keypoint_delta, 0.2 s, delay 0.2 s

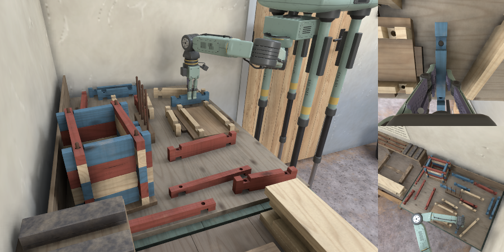R 13 471 1207, 0 100 0, -38 0 92, 19. Base. Camera 1340, 1 47 88, 100 -1 0

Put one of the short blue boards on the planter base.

R509453453496500508504500491
